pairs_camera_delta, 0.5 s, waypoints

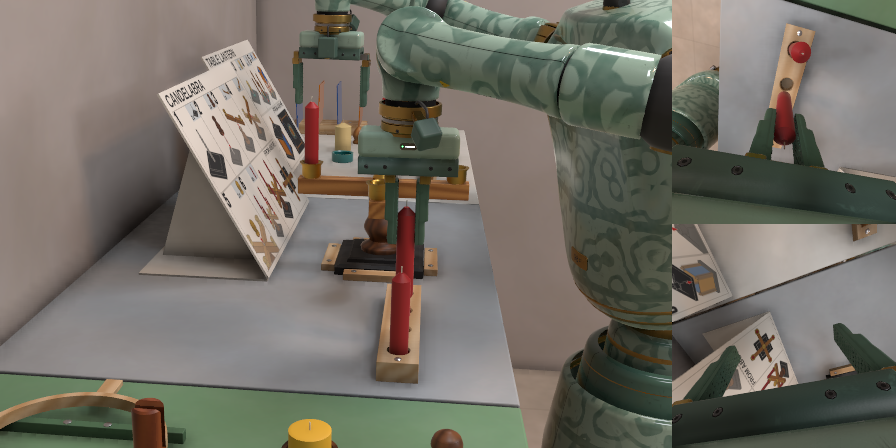R -9 -231 1545, -2 96 29, 98 8 -19, 110. L 81 10 971, -1 95 30, -99 -4 10, 20. Base. Camera 432, 1 -96 -29

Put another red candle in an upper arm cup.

R: position x=+0 y=+0 z=+0 | L: position x=+53 y=-137 z=+111 rotation rx=-0.1 ry=+0.1 rz=-0.1 grip=-10 | base forward=+0 left=+0 turn_left=+0.0
